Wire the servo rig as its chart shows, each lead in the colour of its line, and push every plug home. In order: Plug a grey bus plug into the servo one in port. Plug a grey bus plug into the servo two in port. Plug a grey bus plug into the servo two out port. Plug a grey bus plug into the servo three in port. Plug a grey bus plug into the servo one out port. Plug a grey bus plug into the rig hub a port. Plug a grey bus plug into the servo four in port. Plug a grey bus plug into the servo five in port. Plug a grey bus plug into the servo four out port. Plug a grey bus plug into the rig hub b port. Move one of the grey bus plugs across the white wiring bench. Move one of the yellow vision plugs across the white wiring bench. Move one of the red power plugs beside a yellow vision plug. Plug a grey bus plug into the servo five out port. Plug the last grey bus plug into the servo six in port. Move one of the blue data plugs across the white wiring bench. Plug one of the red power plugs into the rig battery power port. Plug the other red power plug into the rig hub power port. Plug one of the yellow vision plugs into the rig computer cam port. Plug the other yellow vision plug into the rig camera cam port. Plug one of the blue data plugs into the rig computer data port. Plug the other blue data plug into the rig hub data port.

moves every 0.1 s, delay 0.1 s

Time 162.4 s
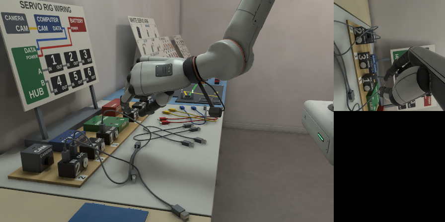C516 R481555442466564569406477474002t530546677i530586678m508553598r486552585l470552580e585428420

R497520498505514490500
R497521498504514490500
R497519498502514491500
R497517499500513492500
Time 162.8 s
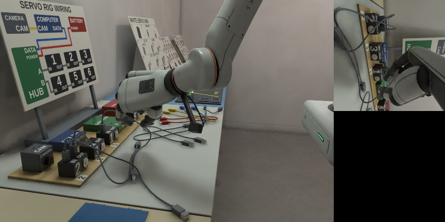C516 R481563442488563577401491492002t530546677i530586678m508553598r486552585l470552580e578434415

R497513499499510493500
R498508499499507495500
R500503500
hold
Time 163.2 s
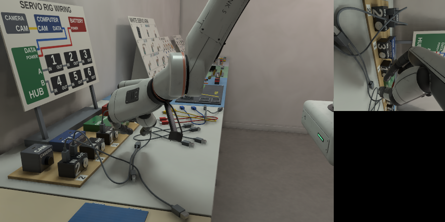C516 R480568441504564577400500506002t530546677i530586678m508553598r486552585l470552580e571440411

hold
R501499500499500500500
hold
hold
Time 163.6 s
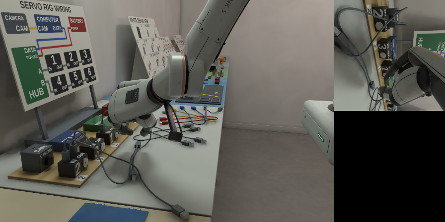C516 R480569441505565576400500506002t530546677i530586678m508553598r486552585l470552580e571440411

R501499501t500493500
hold
hold
hold
hold
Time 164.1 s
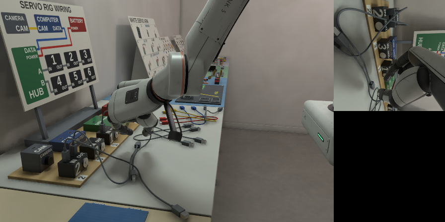C516 R480569441505565576400500506009t530539677i530586678m508553598r486552585l470552580e570440411

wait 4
R501506503504501500500
R500514505508501499500
R499520506511501499500
R500521506511501500500
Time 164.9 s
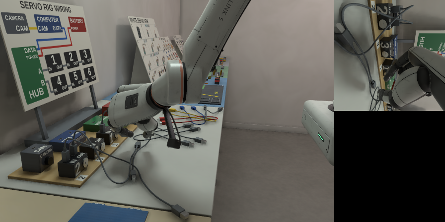C516 R480572442506560580400501507009t530539677i530586678m508553598r486552585l470552580e567444410

R501521505508501500500
R501517503
R501509501501500500500
hold
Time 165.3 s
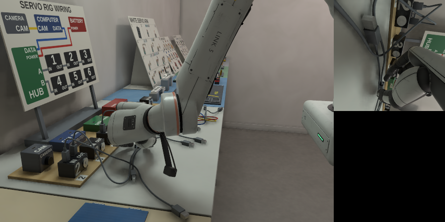C516 R480580445508550586400500509009t529539677i530586678m508553598r486552585l470552580e559454406

Rt501499500
hold
Rt501498500
R501499501
R501498501i501499500
R502498504t501500500
R502499506t501501500i500500501
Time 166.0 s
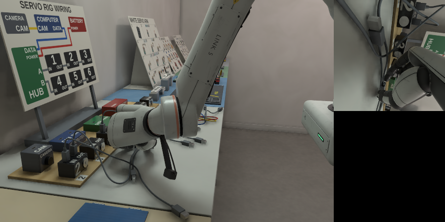C516 R480580445508550586400500508011t529537677i530586678m508553598r486552585l470552580e559454406

Rt500501500
Rt500501500i499502500
Rt501501500i499502500
R501499501t501502500i500501500
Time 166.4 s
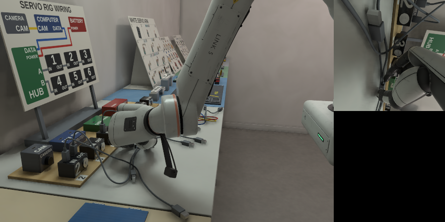C516 R480580446508550586400500508010t530538677i530586678m508553598r486552585l470552580e559454406

hold
R500499501
R499499501i500499500
Rt501499501
Rt501498501
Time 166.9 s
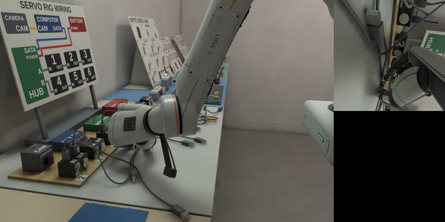C516 R480580446508550586400500509009t530539677i530586678m508553598r486552585l470552580e559454407

Rt501497501
Rt499501500i500498500
Rt499503499i501495498
Rt500507499i501495498
Rt498511498i501495499
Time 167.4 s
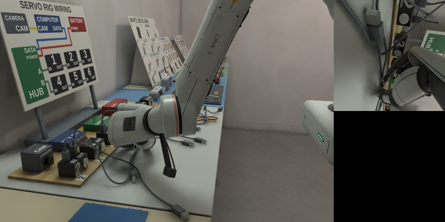C516 R480580446508550586400500508005t529541677i530581677m508553598r486552585l470552580e559454407

Rt498511497i500495498
Rt499511497i500495498
Rt500511497i500495498
Rt502511497
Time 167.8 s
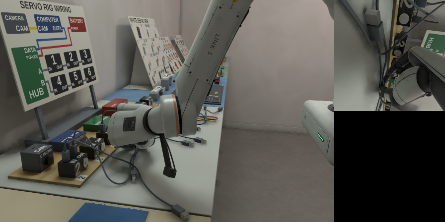C516 R480580446507550586400500508000t528549676i531581677m508553598r486552585l470552580e559454407

hold
hold
R501486501t503509497i499493498
R501473501t504509497
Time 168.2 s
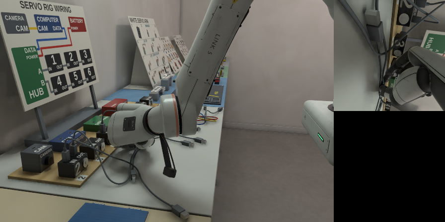C516 R480578446507550586400500508000t529550675i532582677m508553598r486552585l470552580e560453407

R501468500500499500500t505508497
R500471499500498500500
R496481495501494500500t502507498
R493491491501490501500t499507498
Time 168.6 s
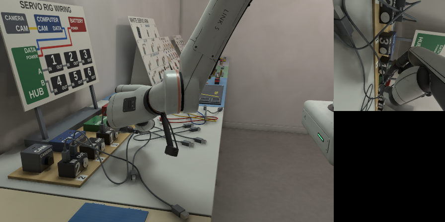C516 R478567445503550587400500503000t532550675i532582677m508553598r486552585l470552580e566445409

R491497488501486501500
R489499487501484501500
R488500487500483501500
R487500487500483501500
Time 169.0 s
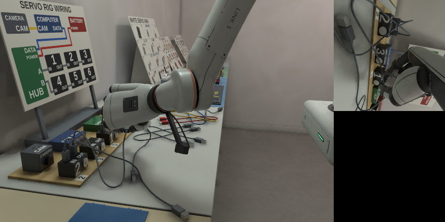C516 R472566439482548586402499480000t531550675i531582677m508553598r486552585l470552580e568443409

R486499486499483501500
R486500485498483500500
R485499485498482500500
R485499486498482500500
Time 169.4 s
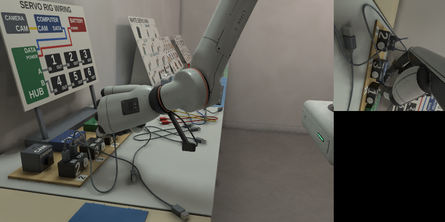C516 R465566432464549580409499459000t531550675i531582677m508553598r486552585l470552580e569442411

R484499485498483499500
R485500486499484499500
R488500490499487499500
R491502493499491499500
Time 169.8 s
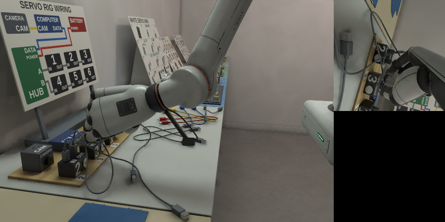C516 R457566424446550568422501437000t531550675i531582677m508553598r486552585l470552580e568441415

R495507496499495500500
R499512498499497500500
R500511500
R501506501
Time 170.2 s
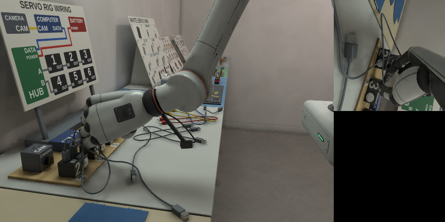C516 R455570423443550565425501434000t530550675i531582677m508553598r486552585l470552580e566443416

R502505501
hold
hold
hold
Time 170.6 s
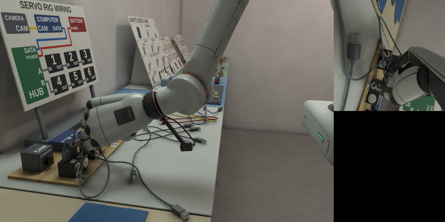C516 R455571423443550565425500433000t530550675i531581677m508553598r486552585l470552580e565444416

Rt495513499i498489496
Rt494517496
Rt494517495i499489496
hold
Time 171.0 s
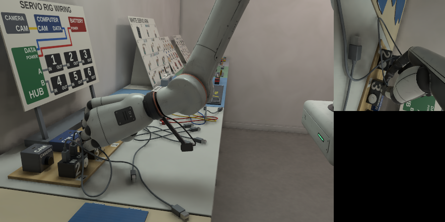C516 R455571422443550565425500433000t524552676i530581677m508553598r486552585l470552580e565444415

Rt503515495
Rt508513496
Rt513512497i499489496
hold
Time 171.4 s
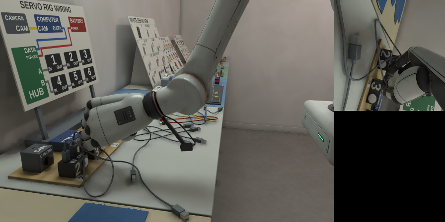C516 R455571423442550564426500433000t523552676i531582678m508553598r486552585l470552580e565444416

hold
hold
R505490498499499500500
R509480495498498500500
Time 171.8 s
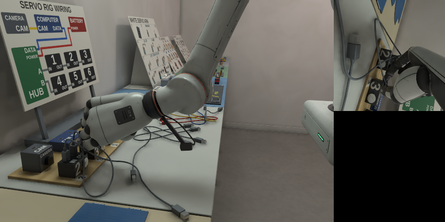C516 R455570422442550564426501433000t528551677i532583678m508553598r486552585l470552580e566443416

R510481498495495501500
R509489503492491501500
R509495508489488499500
R509496509488487498500
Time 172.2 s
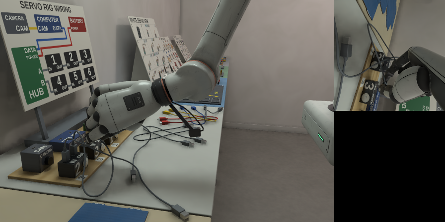C516 R459564421435556551435493424000t531551677i532583678m508553598r486552585l470552580e572437422

R509496508488487497500
R508496507489487495500
R508496508491487493500
R507496508492486492500
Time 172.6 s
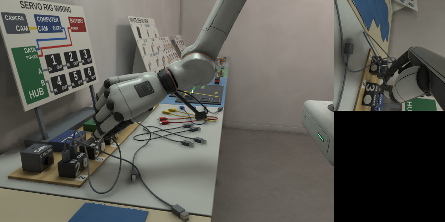C516 R461564423431566531448485416000t531551677i532583678m508553598r486552585l470552580e574435430

R507496507494486491500
R507496506497487490500
R506496505500487490500
R505496504503487489500
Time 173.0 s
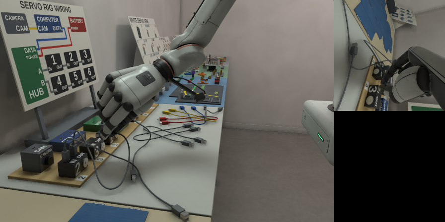C516 R465563424437577512466487407000t531551677i532583678m508553598r486552585l470552580e577434437

R504497503505488489500
R504498502505491491500
R502509502504494494500
R499523502503497496500
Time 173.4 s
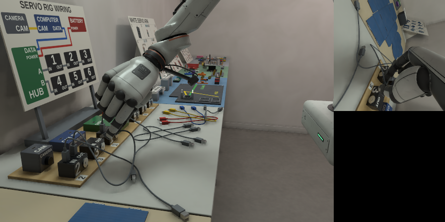C516 R466564425445583510479498402000t531551677i532583678m508553598r486552585l470552580e575435438

R496529502502498498500
R496523501
R497512501
R496503501
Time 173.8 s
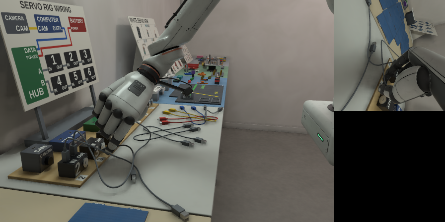C516 R465575425447584510481500402000t531551677i532583678m508553598r486552585l470552580e569440439

R496496502500500502500
R497493502501500504500
R498491501501500505500
R496490501501501506500
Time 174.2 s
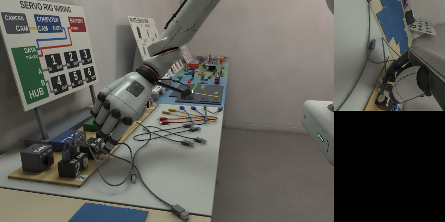C516 R463573426443582511481500402000t532551677i532583678m508553598r486552585l470552580e569440439

R494492502501501506500
R494494502501500506500
R495497502501499505500
R498499501501500505500
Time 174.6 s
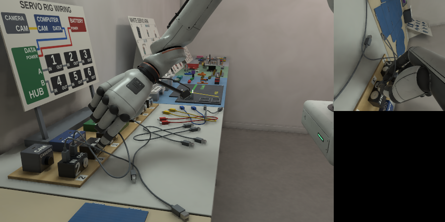C516 R459570426437577512481500402000t533551677i532583678m508553598r486552585l470552580e570440439

R498499501501500506500
R497498501502500506500
R496498501502500506500
R497498501501500506500
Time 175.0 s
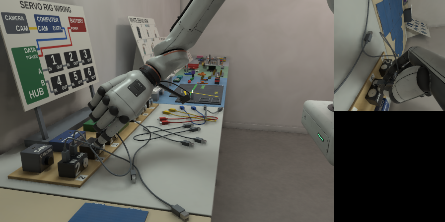C516 R458569427432572514481500402000t533551677i532583678m508553598r486552585l470552580e569440439

R500491501
R504481500500500502500
R504478500499500500500
R501482500499500498500
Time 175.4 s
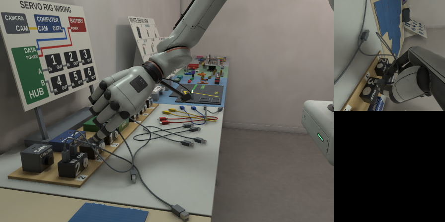C516 R458564426428568514481500402000t533552677i532583678m508553598r486552585l470552580e572438439

R494489502497499495500t495513496
R489495503496499492500t492514496
R485498504496499490500
R483497503497499488500t496512496
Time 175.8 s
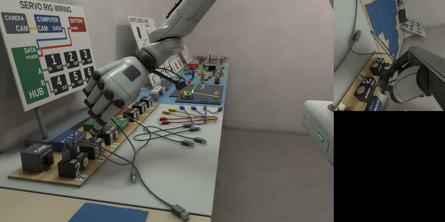C516 R454561427437577509482497402000t525554676i531582677m508553598r486552585l470552580e571439440

R485497503499500489500t501511496
R487498502500501491500t505510497i499490497
R492500501500501494500
R496503501500501497500
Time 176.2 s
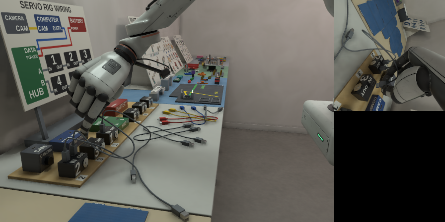C516 R448561428448585509482499402000t525553676i532583678m508553598r486552585l470552580e566443440

R499503501501501499500
hold
hold
hold
